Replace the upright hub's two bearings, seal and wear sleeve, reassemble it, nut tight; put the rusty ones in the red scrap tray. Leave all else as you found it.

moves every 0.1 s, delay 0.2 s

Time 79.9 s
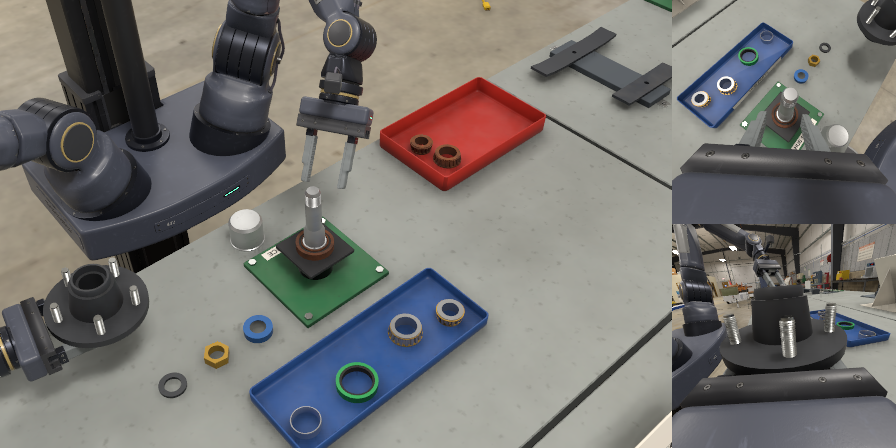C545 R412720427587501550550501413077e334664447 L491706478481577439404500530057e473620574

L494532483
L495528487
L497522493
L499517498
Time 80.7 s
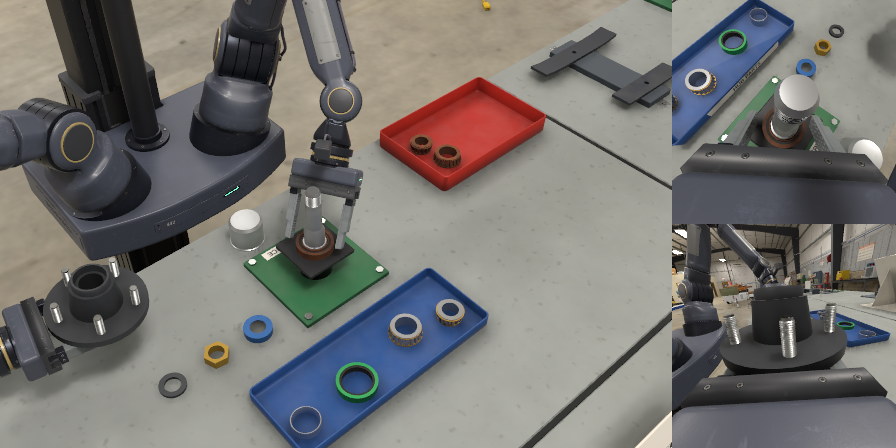C545 R412720427587501550550501413077e334664447 L488729468480577439405500531076e480625551

hold
L500499501499500500460
L500499501499500500460
L500499502500500500460
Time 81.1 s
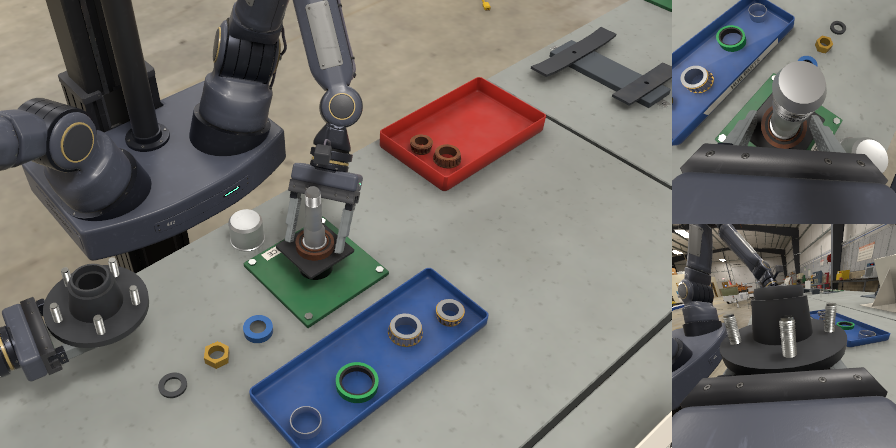C545 R412720427587501550550501413077e334664447 L488731468480577439405500530076e481625551

hold
L501499501500500500460
L500499501500500500490
L501499501500500500490
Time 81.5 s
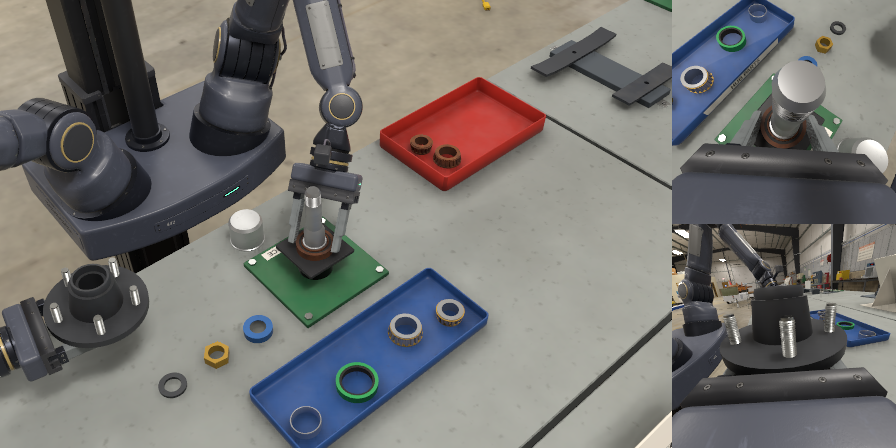C545 R412720427587501550550501413077e334664447 L488731468480577439405500530064e481625551

L501499502499500500490
hold
hold
L500499501
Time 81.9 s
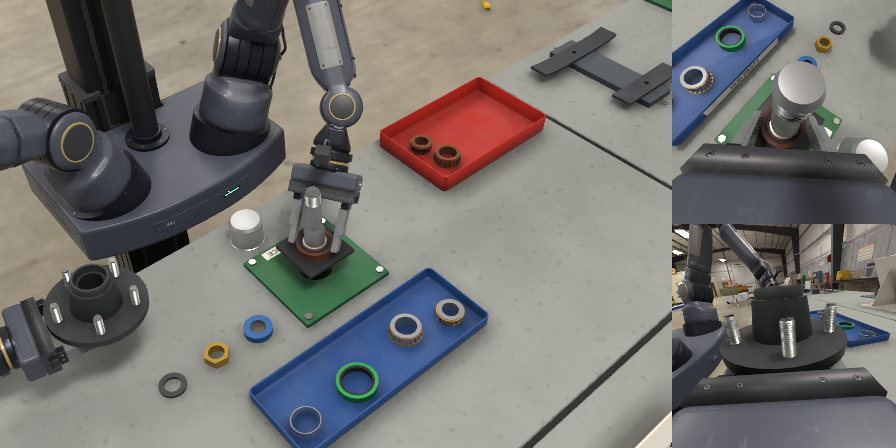C545 R412720427587501550550501413077e334664447 L488731468480577439405500531063e481625551

hold
hold
L500496501
L500493501
L501491501
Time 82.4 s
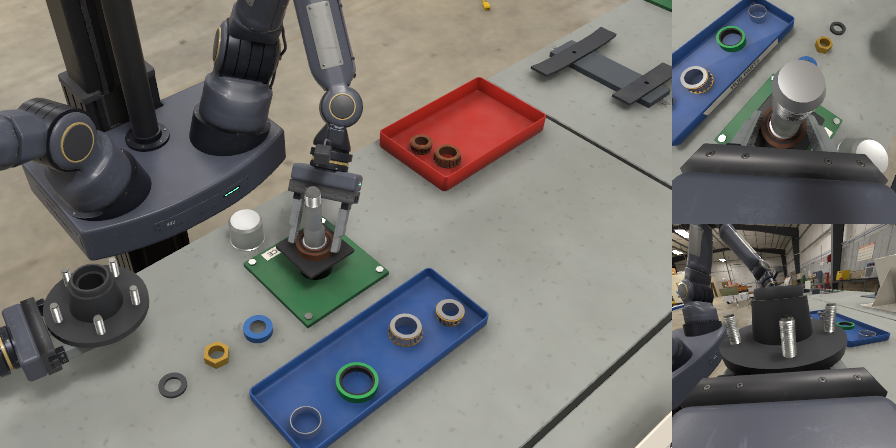C545 R412720427587501550550501413077e334664447 L487731468480577439405500531063e481625551

L501491502
L500491501
L500491501
hold
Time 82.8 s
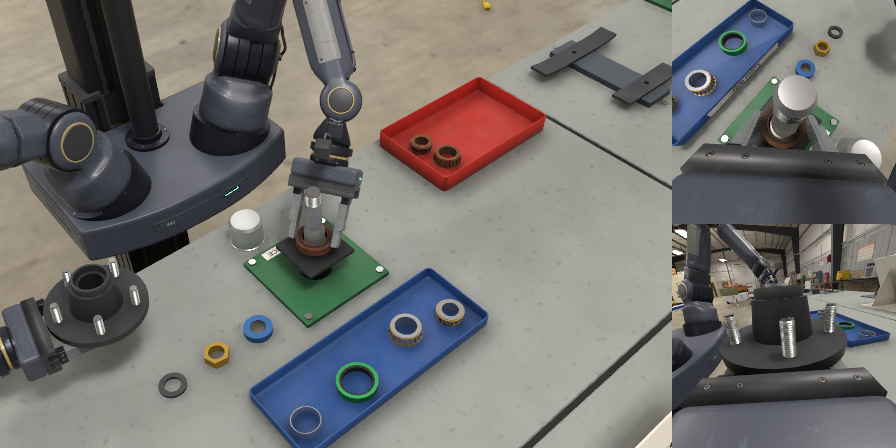C545 R412720427587501550550501413077e334664447 L487728468480576439405500531063e480624552

hold
L500499502
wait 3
L500483502
L500466502
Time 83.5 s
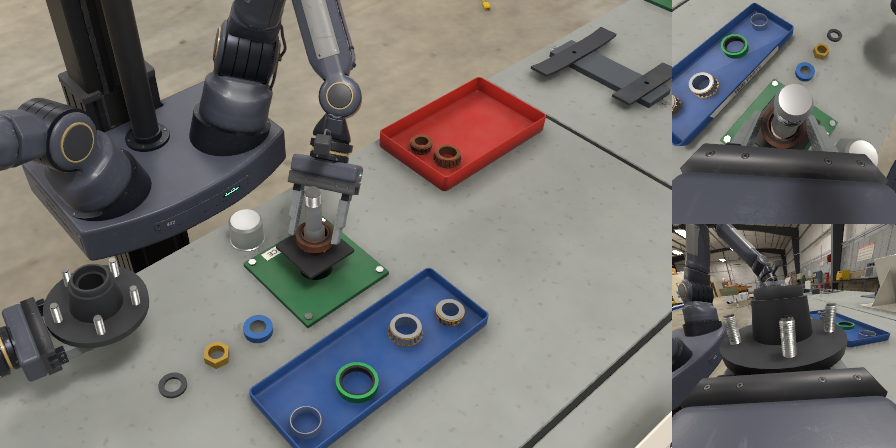C545 R412720427587501550550501413077e334664447 L488726468480576439405500530063e479623554

L500454502
L500449502
L501446502
L503449505e490496523
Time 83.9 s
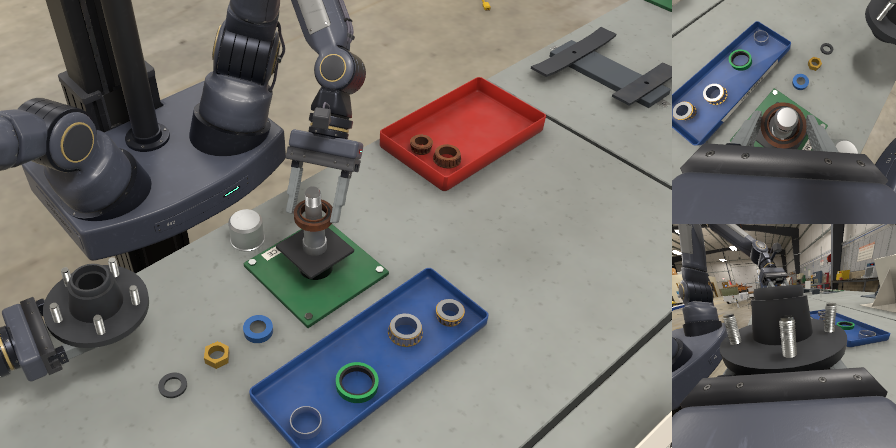C545 R412720427587501550550501413077e334664447 L487711468480576438405500531063e474621561

L513465518500497500500
L524482531500495500500
L531496539500494500500
L534503542500493500500
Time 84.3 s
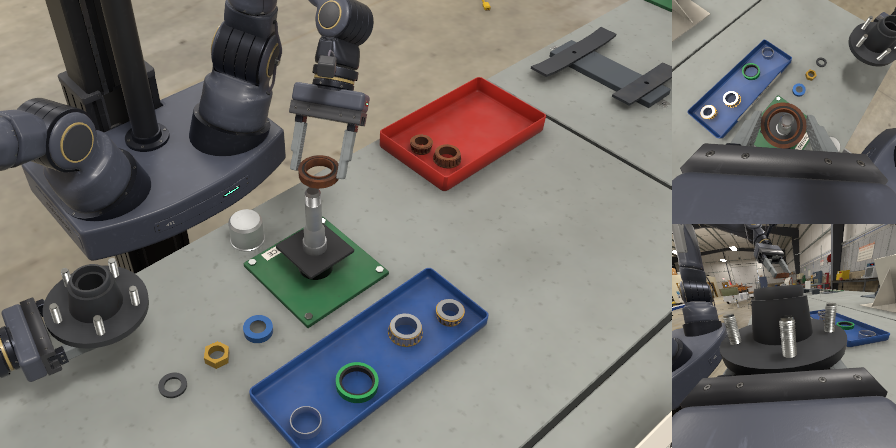C545 R412720427587500550550501413077e334664447 L491693473482576438404500528063e470619574

L533507542500493500500
L534507542500493500500
L533506542500494500500
L533507542501494500500
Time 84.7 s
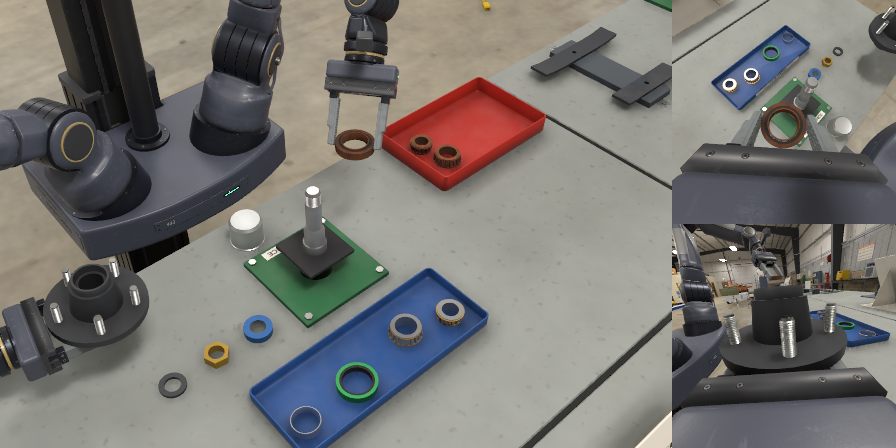C545 R412720427587501550550501413077e334664447 L506694490488576436402500518063e475622590

L533507542500493500500
L534506542500493500500e501508521
L533506541500493499500e501507517
L534507542500493499500e499505512
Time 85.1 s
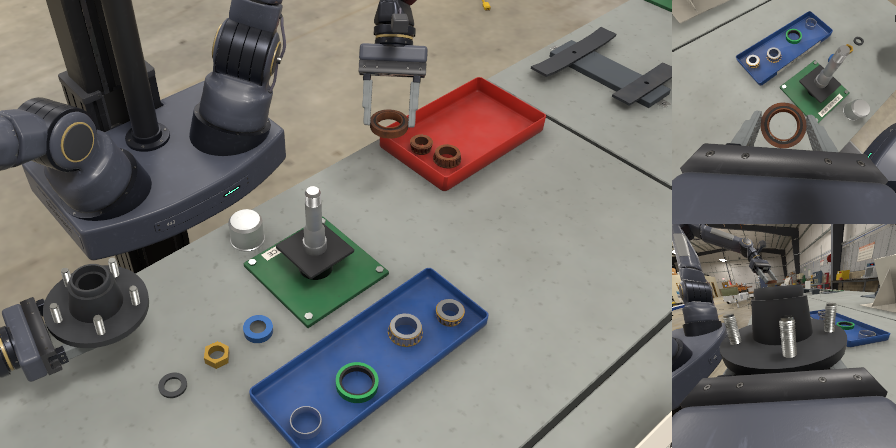C545 R412720427587501550550501413077e334664447 L521698508495576436400500508063e477626602

L533507542500493500500e499504507
L533506542500494500500e501503505
L534506542500494500500e503502503
L533507541500493500500e506503503
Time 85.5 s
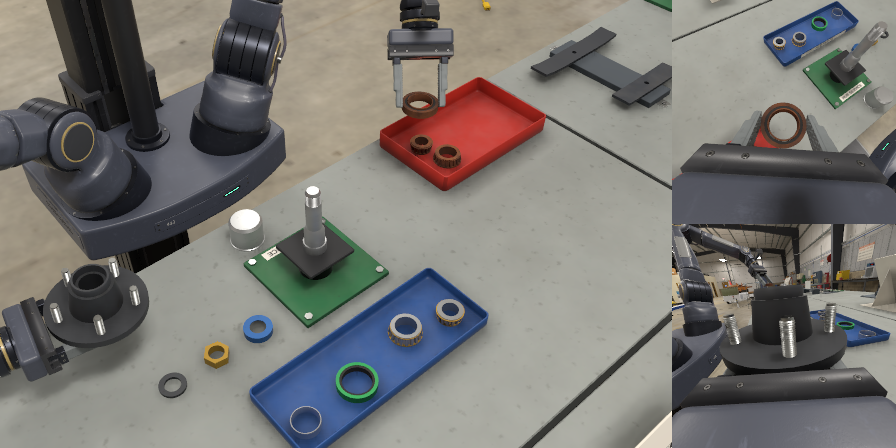C545 R412720427587501550550501413077e334664447 L536701526502576435400500497063e477628609

L533509541500493500500e509507507
L533512542500492500500e512511513
L530519538500492499500e514516517
L528528535500491499500e516519520
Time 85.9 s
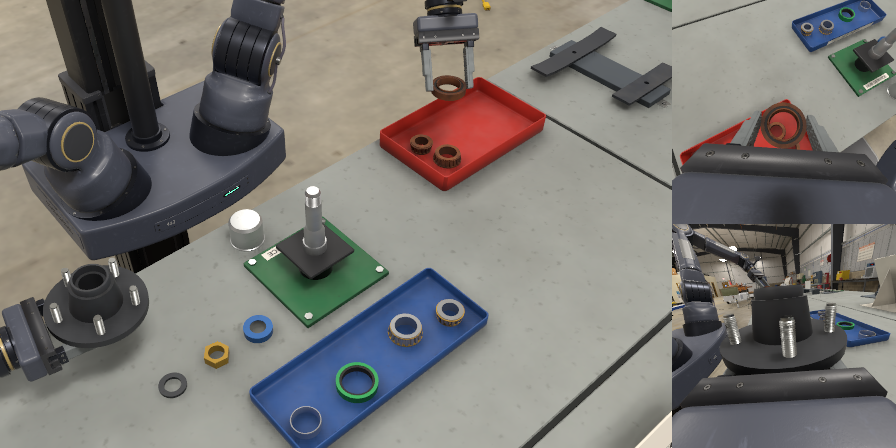C545 R412720427587501550550501413077e334664447 L551705544508576436401500487063e480631611

L521537527500491500500
L516544521501492500500
L510548513501492500500
L504548506500493500500
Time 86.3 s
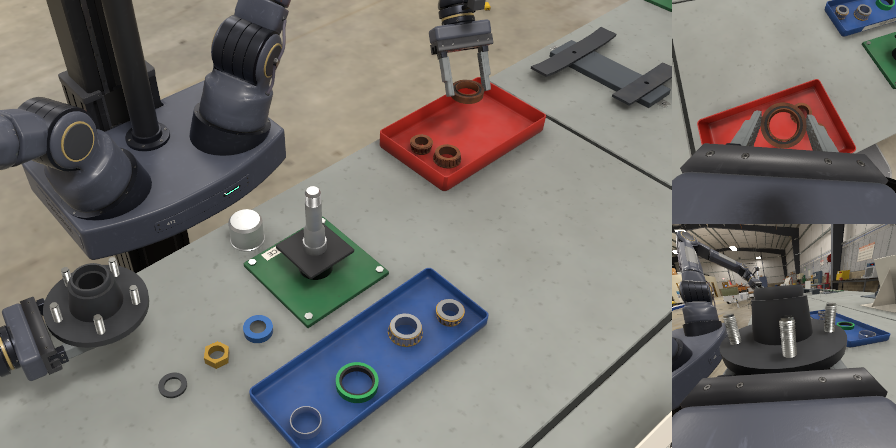C545 R412720427587501550550501413077e334664447 L562719557516576437403500475063e487639620

R500494501 L501540503500495500500
L500528502500497499500
L499521501
L499516502500499500510
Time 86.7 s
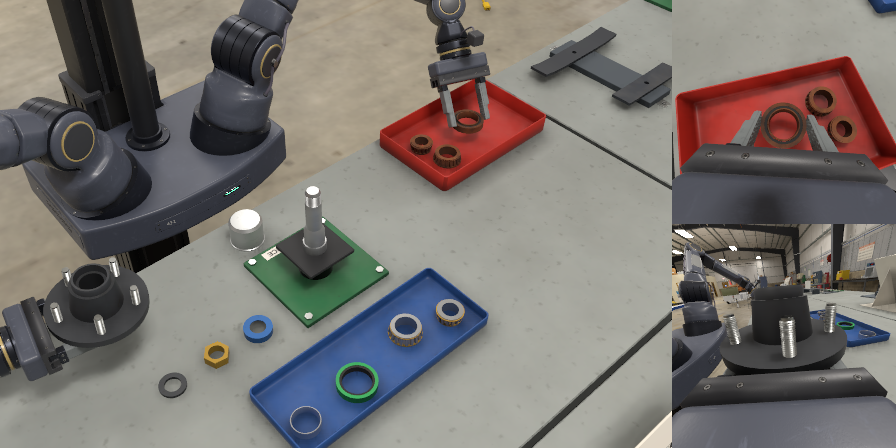C545 R412720427587501550550501413077e334664447 L565739559522577439406500466063e494649626

L499509501500500500509
L500502501500500500500
hold
hold
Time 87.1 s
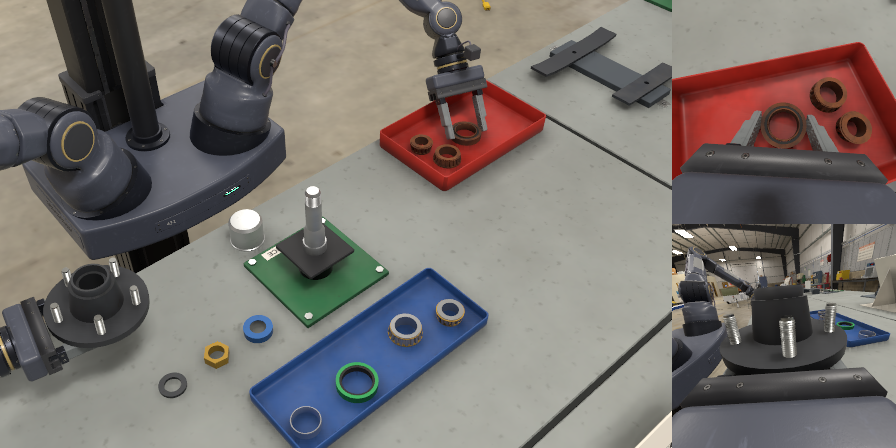C545 R412720427587501550550501413077e334664447 L564745559522577440406501466063e497653627

hold
hold
hold
hold
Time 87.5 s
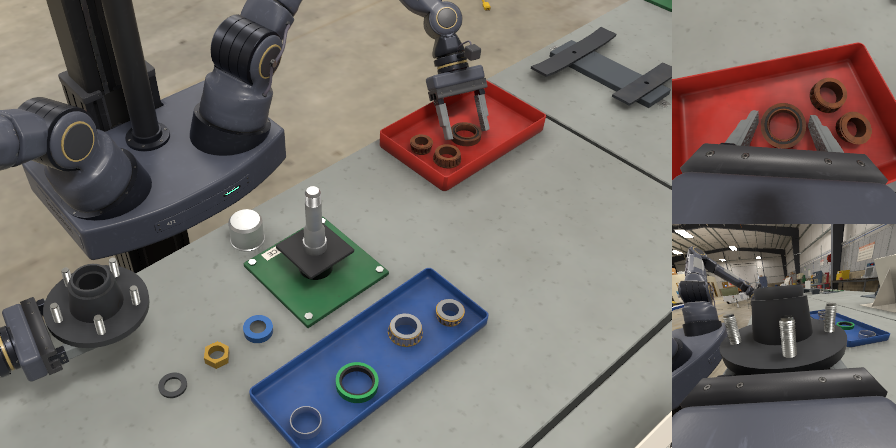C545 R412720427587501550550501413077e334664447 L564745559522577440406500465072e497653627

hold
L499484502
L499466502500500500478
L499454501500502500500
L500448501500504500500
L500445501499504500500
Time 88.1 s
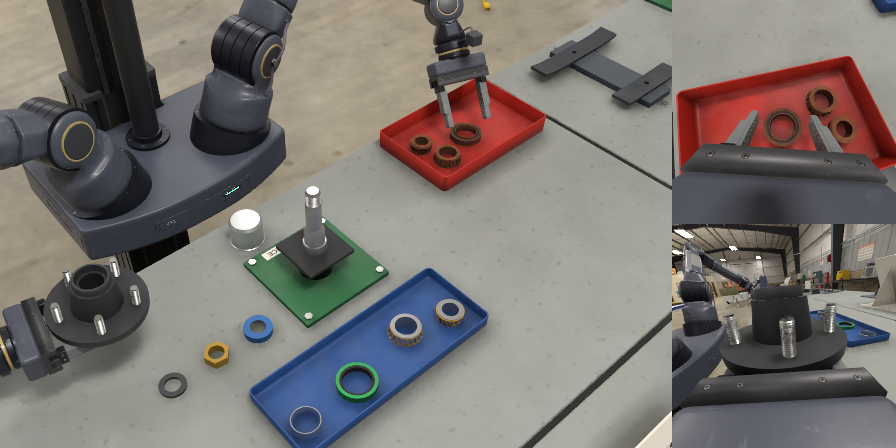C545 R412720427587501550550501413077e334664447 L564735559522577440406500466072e494648625

L499445500499504500500
L497445496500505500500
L494448489500506500500
L488456477499506500500
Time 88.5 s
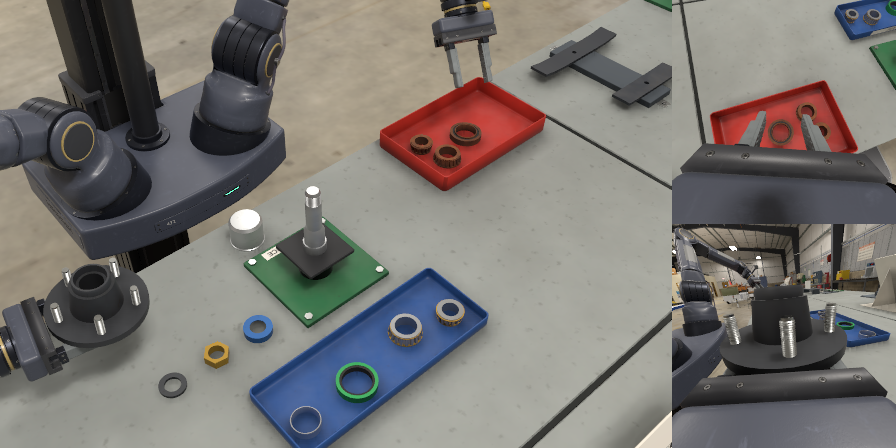C545 R412720427587501550550501413077e334664447 L564711559519577439404501471050e485637618

L483468466499505500500
L479480457499505500500
L477491452500505501500e495491481
L476496451500505500500
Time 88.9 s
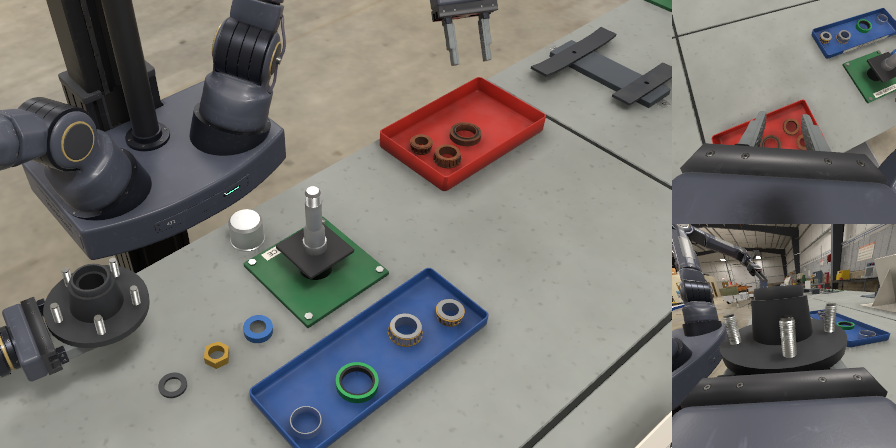C545 R412720427587501550550501413077e334664447 L558694546514577437402501479050e479628608

L475498451499505500500
L476499452499504500500
L476498452499504500500
L476498453499505500500
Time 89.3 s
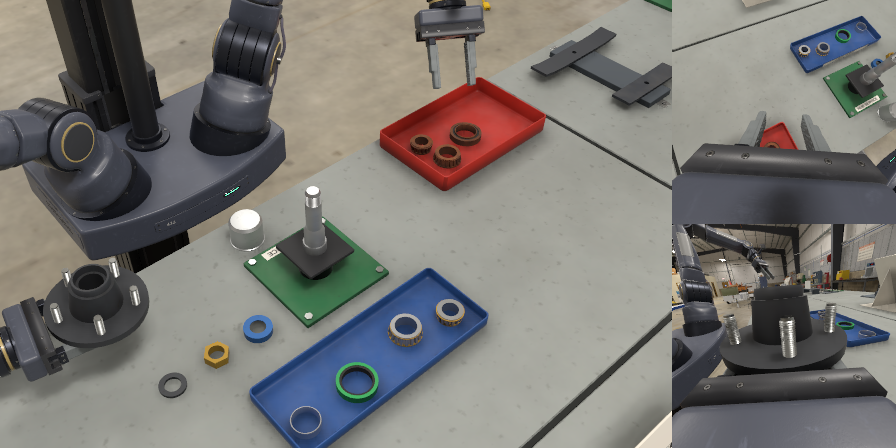C545 R412720427587501550550501413077e334664447 L548692524509577437401500486050e477625599

L477499453500505500500e490489454
L476499451500504500500e489491453
L477499453499504500500
L477499453499504500500
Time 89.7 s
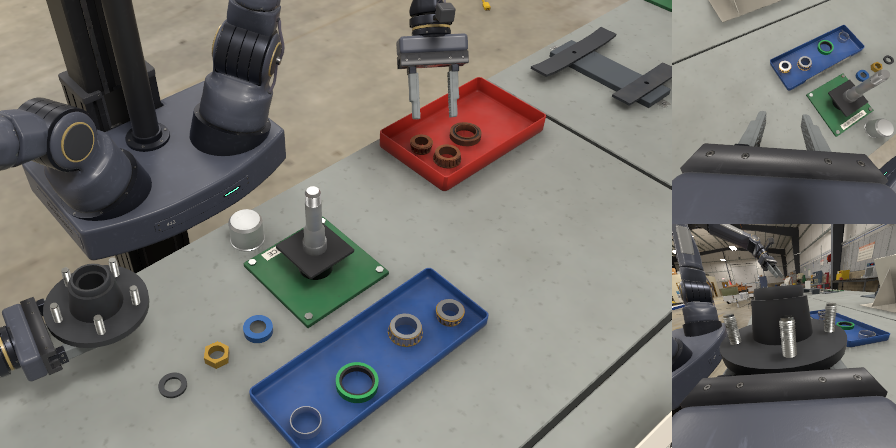C545 R412720427587501550550501413077e334664447 L537692502505577436400500493050e474620583

L478499454500504500500
L477498453500504500500
L476499452499504500500
L477499453499505500500
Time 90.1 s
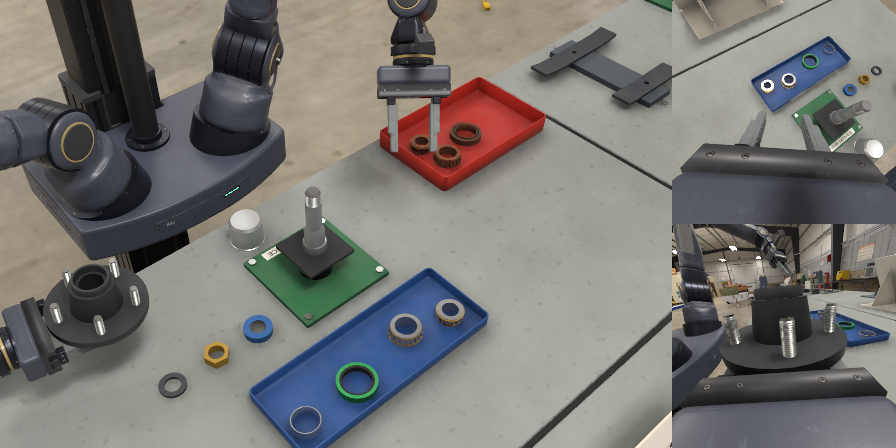C545 R412720427587501550550501413077e334664447 L526692480500577436400500500050e470619567

L478498454499505500500
L476498452499504500500
L477498453499504500500
L476498452500504500500e491515461
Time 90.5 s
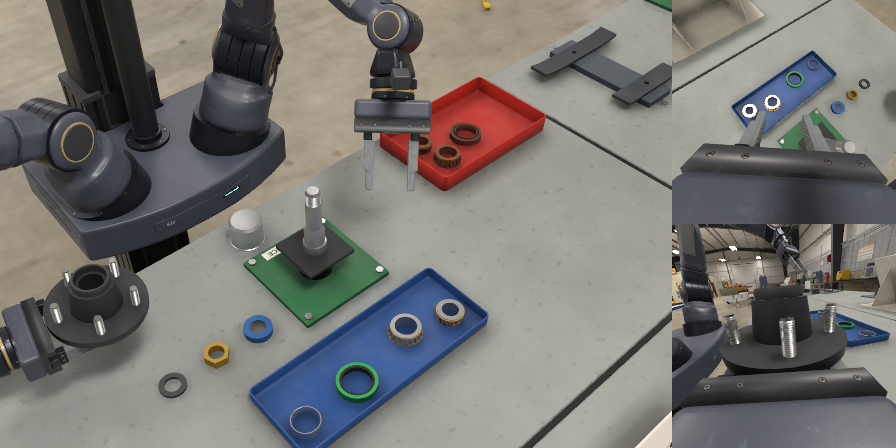C545 R412720427587501550550501413077e334664447 L516692458496577436400500507050e467621551

L477499453500504500500e491517461
L477498452499504500500e493519463
L478498453499504500500e496520464
L477498453499504500500e497523464
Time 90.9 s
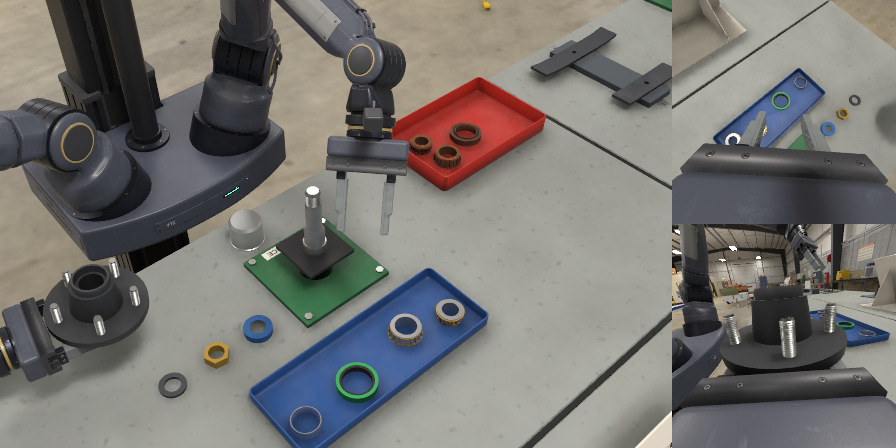C545 R412720427587501550550501413077e334664447 L505692435492577437401500513050e463627535

L477499454499504500500e499527464
L477500453499505500500e501532463
L479503454499504500500
L480513457499504500500
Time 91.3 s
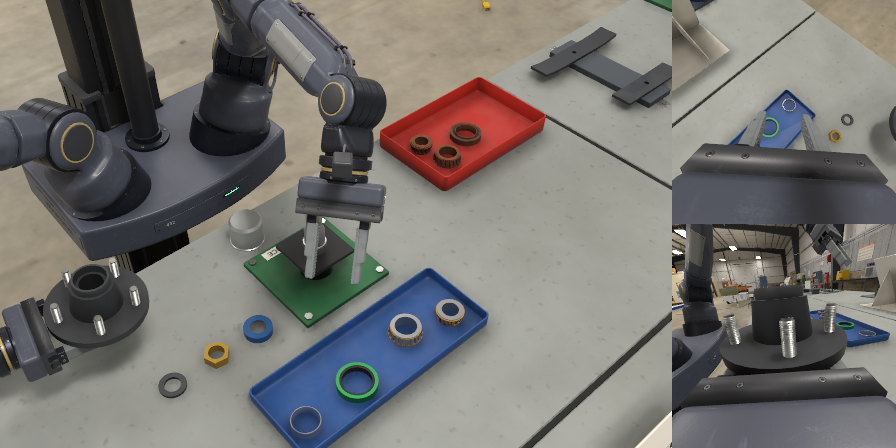C545 R412720427587501550550501413077e334664447 L495692413488577437402500519050e461638519

L483523464499503500500
L488531476499502500500
L492537486
L497540495
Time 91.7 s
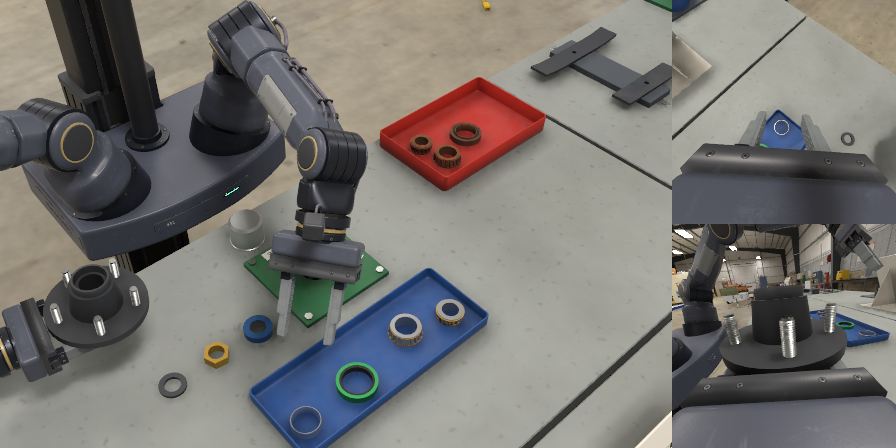C545 R412720427587501550550501413077e334664447 L486700395484577438403500525050e463654505

L500542500
L501541502
L500543502
L500539502
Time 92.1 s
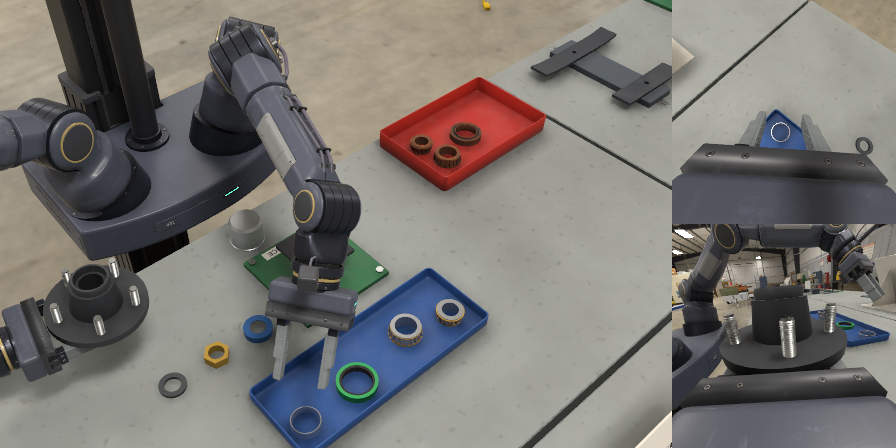C545 R412720427587501550550501413077e334664447 L485718392484577438403500525050e463660500

L500533502e501516493
L500518503e500511495
Le500505497
hold
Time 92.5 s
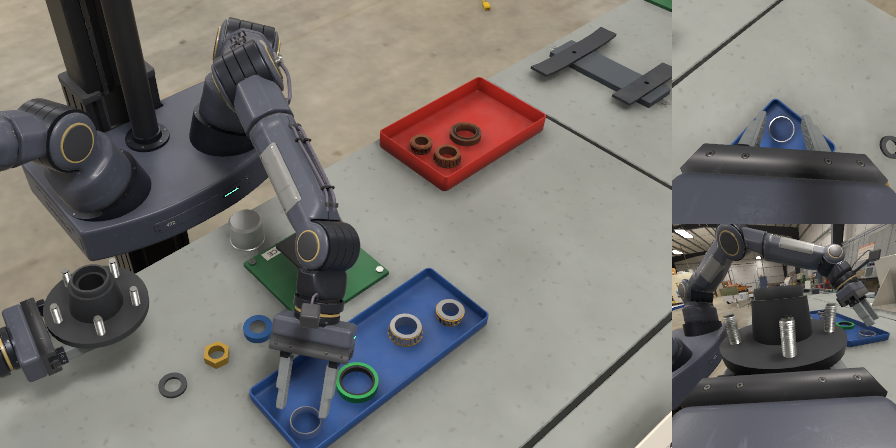C545 R412720427587501550550501413077e334664447 L485735392484577438403500525050e464666498

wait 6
L500498502
hold
hold
hold
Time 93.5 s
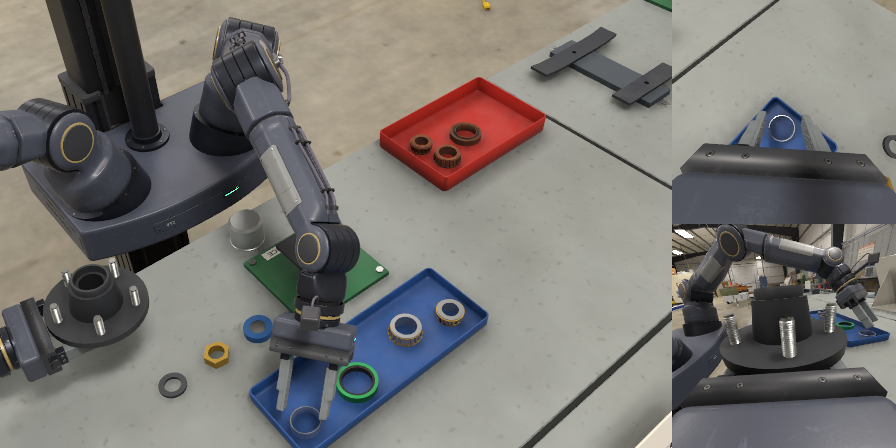C545 R412720427587501550550501413077e334664447 L485735392484577438403500525050e463666498

L501504503500505500500
L501510504500509500500
L502514503499507500500
L500513502
L499514502
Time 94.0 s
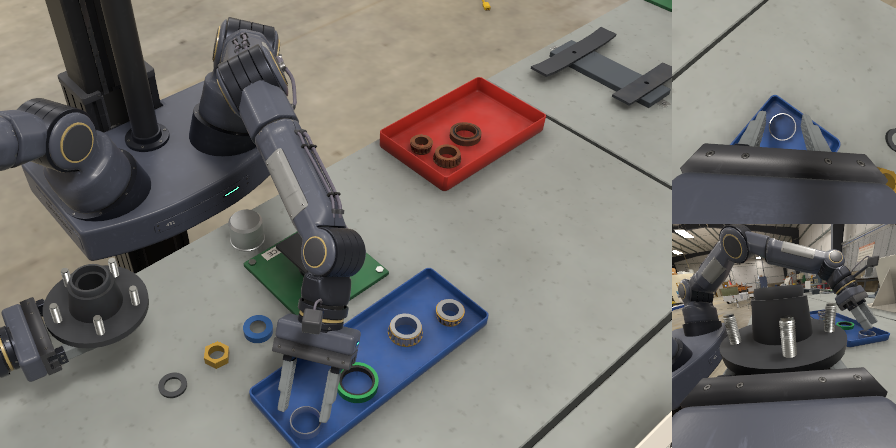C545 R412720427587501550550501413077e334664447 L485737392480577439405501532050e466668497

L500514502
L501508502
L500501502
hold
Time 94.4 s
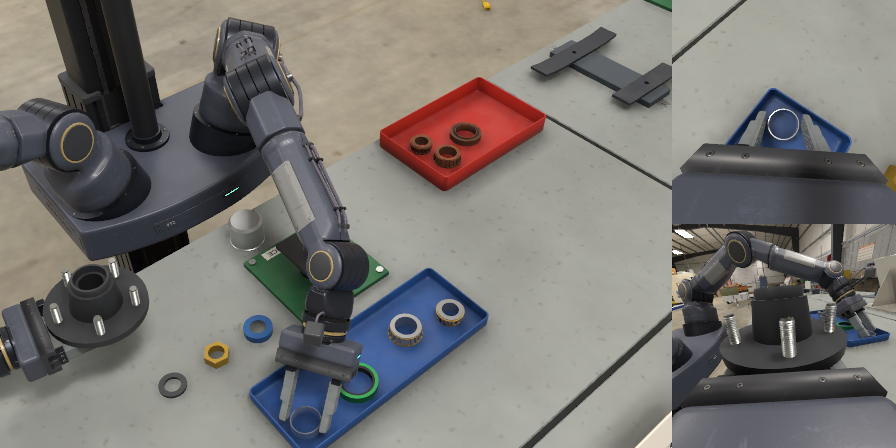C545 R412720427587501550550501413077e334664447 L485744392479577439406501534050e468672496

hold
hold
L500498502500500500460
L500498502500500500460
L500499502500500500460
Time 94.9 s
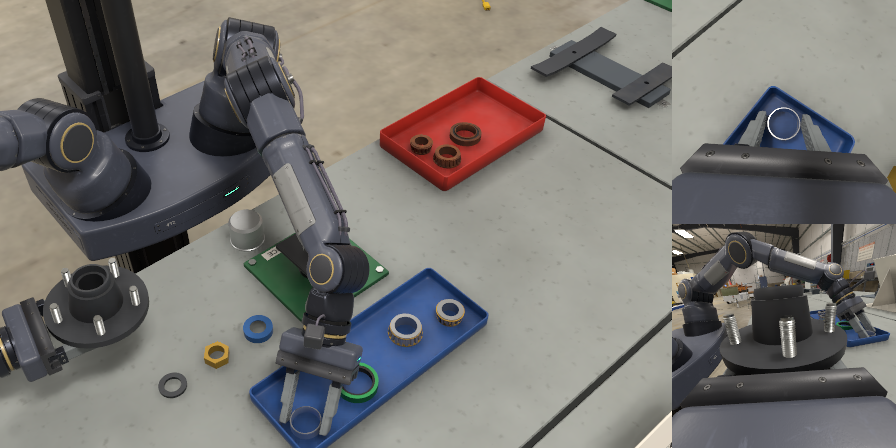C545 R412720427587501550550501413077e334664447 L485745392479577439406501534050e468672496

hold
hold
L500499502500500500490
L500499502500500500490
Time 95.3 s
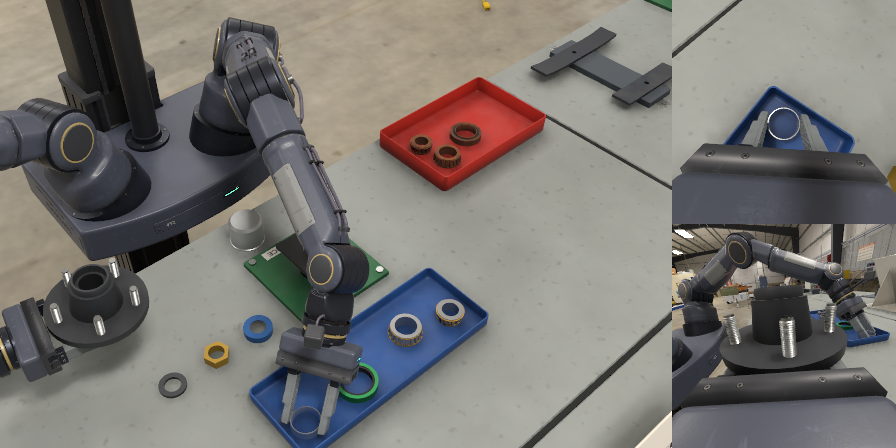C545 R412720427587501550550501413077e334664447 L485745392479577439406501534045e468672496

L500499502500500500490
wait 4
L500484502
L500469503
L500457509
L500453517
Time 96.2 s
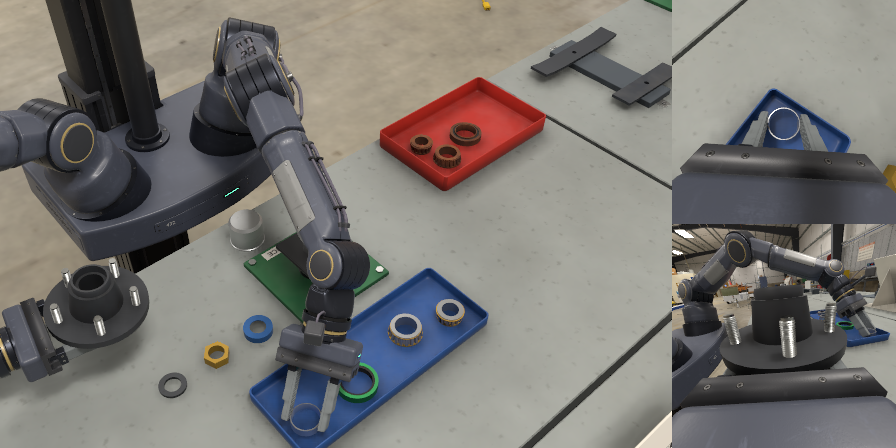C545 R412720427587501550550501413077e334664447 L485741392479577440406500534045e468671496

L501456528e490462520
L501463539500499500500
L501467545
L501469546
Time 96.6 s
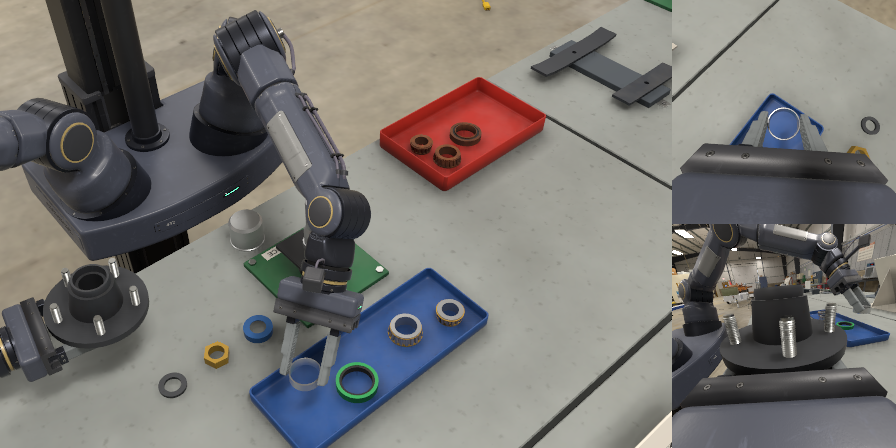C545 R412720427587501550550501413077e334664447 L485722401479577439406501533045e465657503

L501471546
L501470547
L502470548
L501471547500499500500
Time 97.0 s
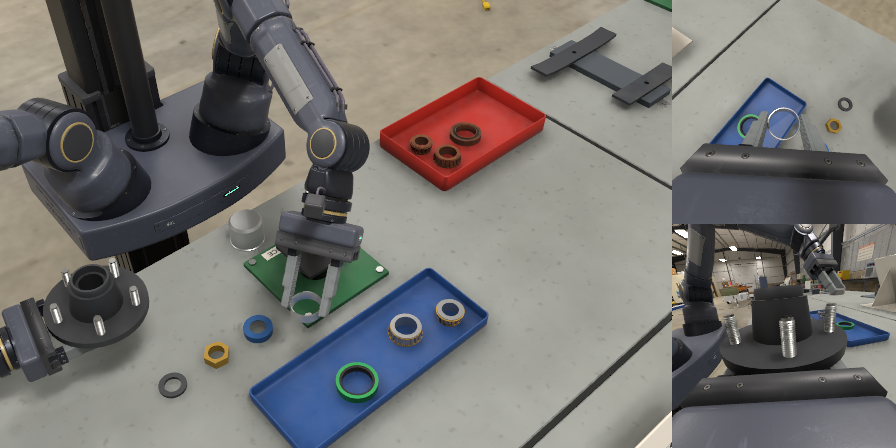C545 R412720427587501550550501413077e334664447 L486709421479576439405500532045e462638519

L501471547
L501471547
L502474548e496484543
L502478550501500500500
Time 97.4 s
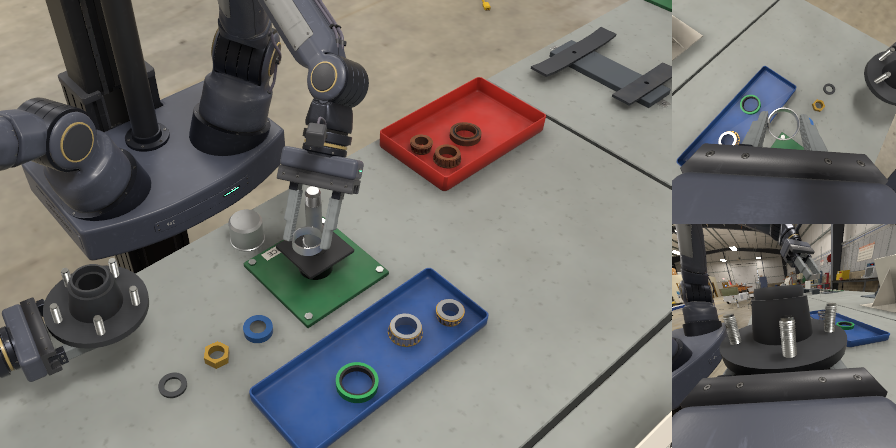C545 R412720427587501550550501413077e334664447 L486696441480576438405500531045e461625538

L502487550
L502496549500499500500
L501509535
L501517518
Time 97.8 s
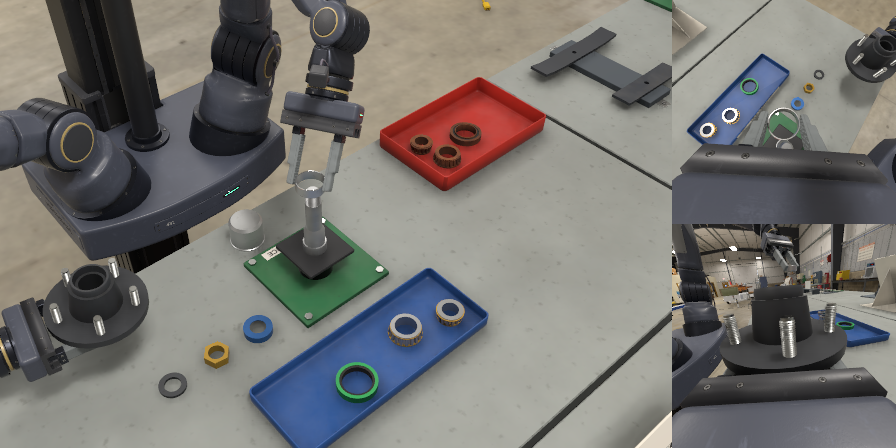C545 R412720427587500550550501413077e334664447 L487689462480576439405500531045e461619560

L501513507
hold
hold
hold
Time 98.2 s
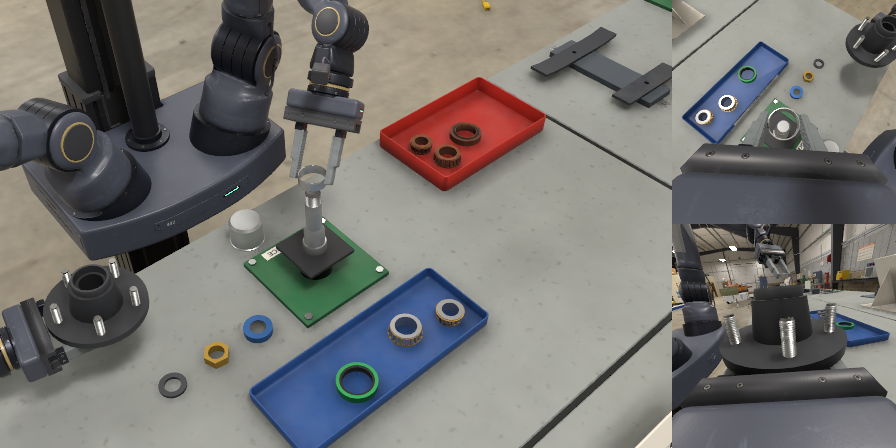C545 R412720427587501550550501413077e334664447 L488695469480576439405500531045e464618568

L500499502
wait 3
L500516502
L500533502
L501544501
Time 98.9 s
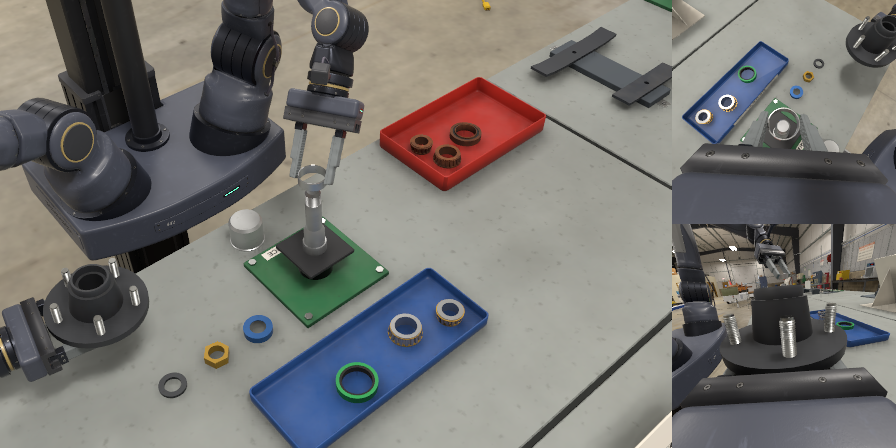C545 R412720427587501550550501413077e334664447 L488695469480576438405500531045e464618568

L500548501
L500541502
L500529503
L500519502
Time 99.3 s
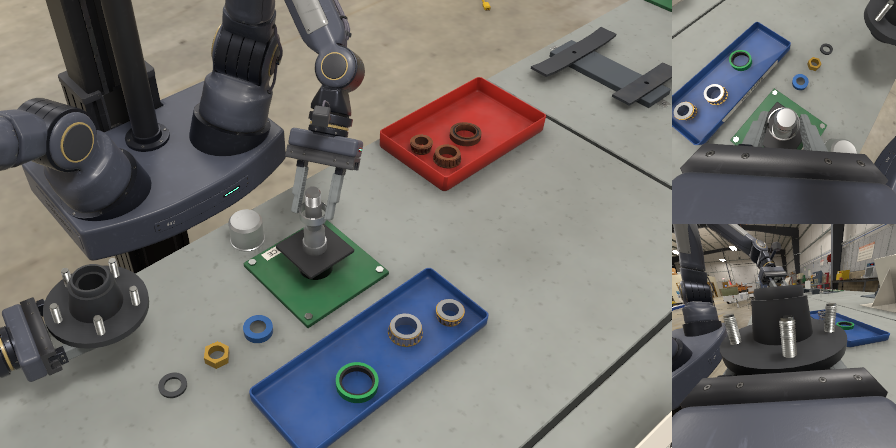C545 R412720427587501550550501413077e334664447 L487715468480577439405500531045e468620558

L500516502
L500514502
L500512502
L501507502
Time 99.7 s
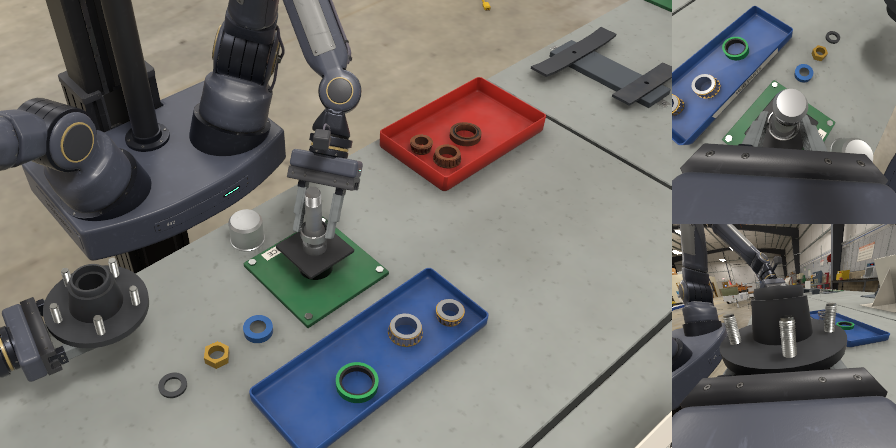C545 R412720427587501550550501413077e334664447 L487725468481577439405500531045e472622552

L500502502
hold
hold
hold
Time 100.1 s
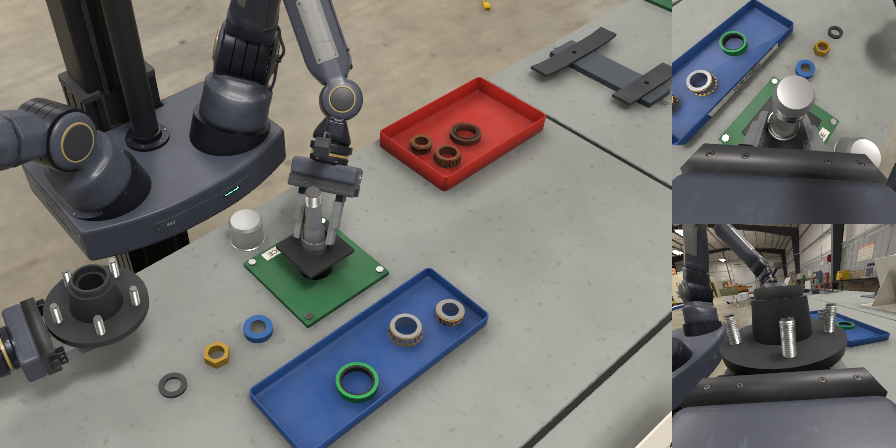C545 R412720427587501550550501413077e334664447 L488728469481577439405500531045e474623549

L500505501
L500510501500500500513
L500508502
hold
hold
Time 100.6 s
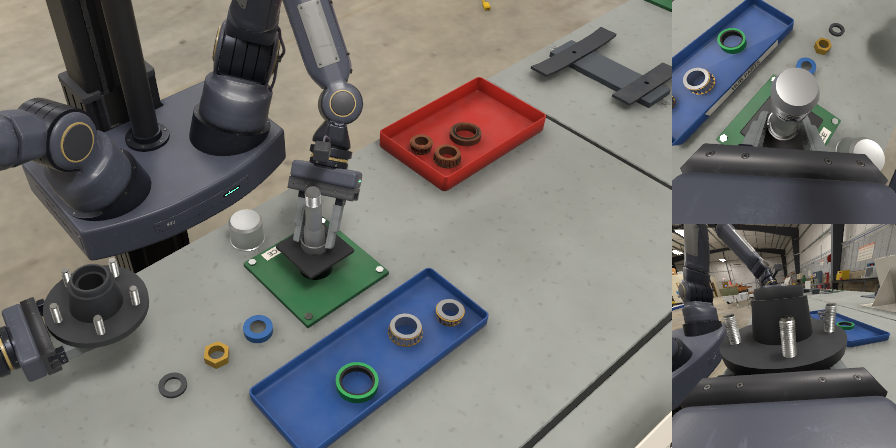C545 R412720427587501550550501413077e334664447 L487730468481577439405500531045e475624548

hold
hold
hold
hold
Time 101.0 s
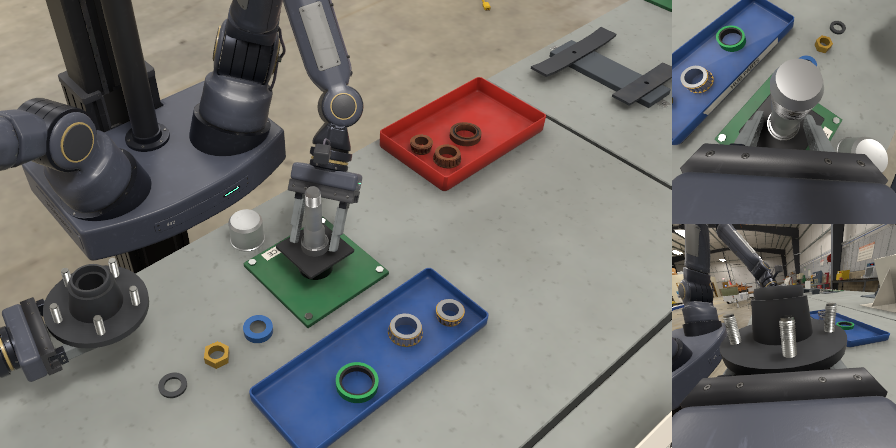C545 R412720427587501550550501413077e334664447 L487731468481577439405500531058e475624547

L500483502500500500518e489495507
L500467502e482490517
L499456502e482489525
L500450502e483491528
L501448501
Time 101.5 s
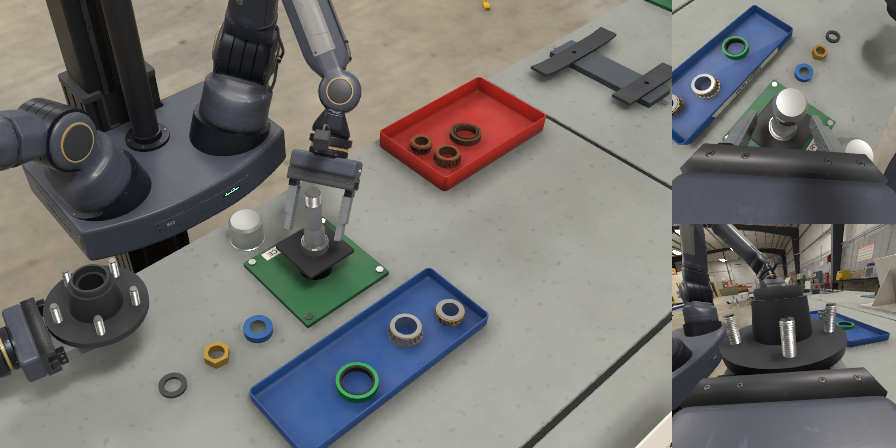C545 R412720427587501550550501413077e334664447 L487722469481577439405500531076e471622551

L501449499
L504455490500496500500
L507468478500492500500
L511487465500488500500
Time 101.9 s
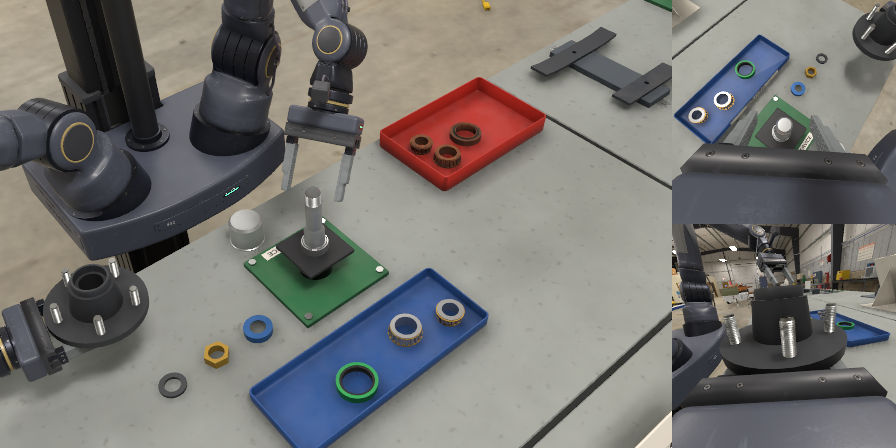C545 R412720427587501550550501413077e334664447 L488699467481577439405500530076e465619564

L514504457499485500500
L514517455499483500500
L514523458499483500500
L514525460499483500500
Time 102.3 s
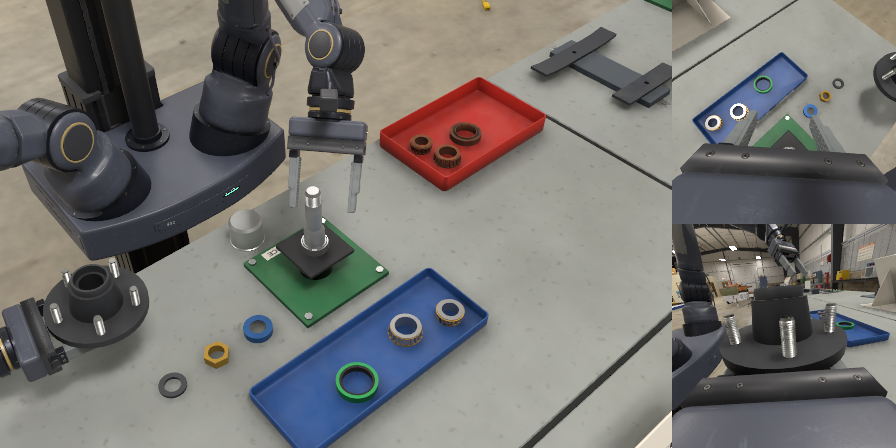C545 R412720427587501550550501413077e334664447 L493696450494577436401500511076e459620552

L515526461499483500500
L515527459500483500500
L515527459500484500500
L514528461499484500500
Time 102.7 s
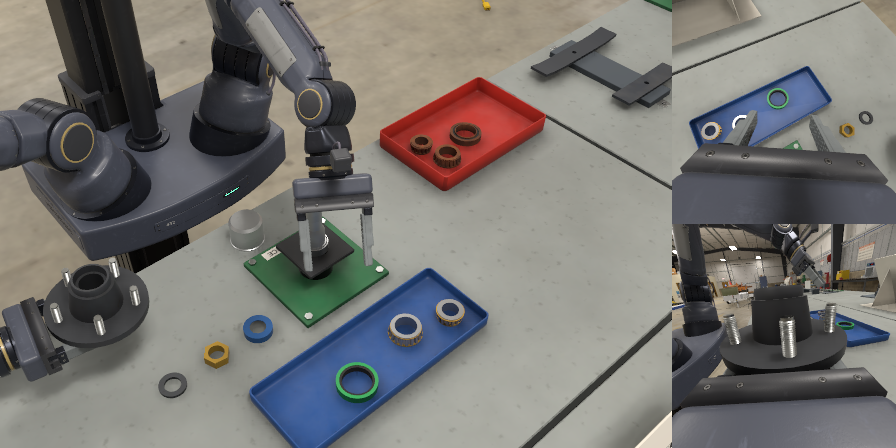C545 R412720427587501550550501413077e334664447 L499707432510577437401500485076e453629531

L513530464499484500500
L511534472499487499500
L508537481499492499500
L505535492499495500500
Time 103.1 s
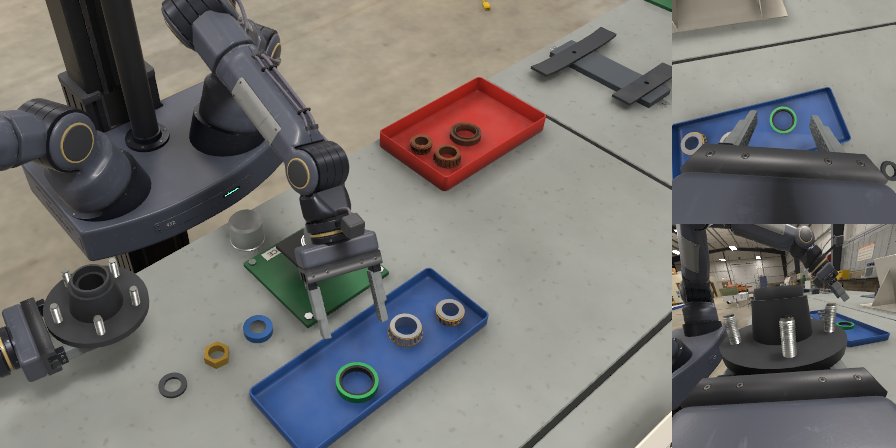C545 R412720427587501550550501413077e334664447 L504720414524577441407500463076e447646511

L502529499e501518488
L501517502
hold
hold
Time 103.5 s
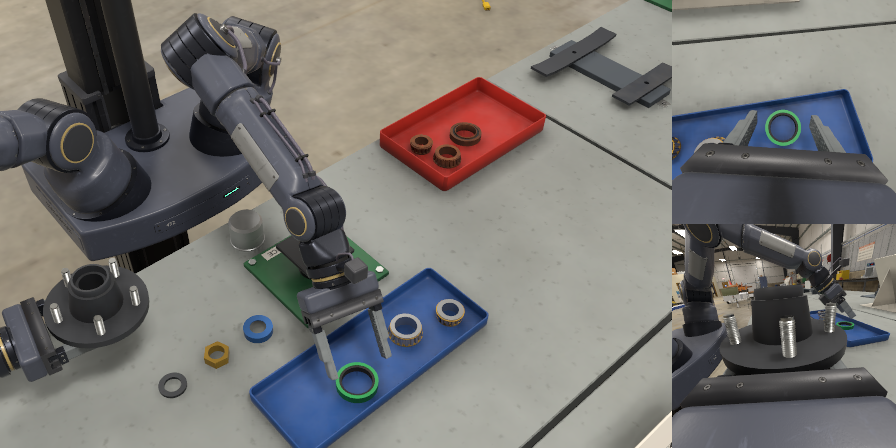C545 R412720427587501550550501413077e334664447 L506734410528577442410500457076e446657502

hold
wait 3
L499509500
L499519500
L500522501
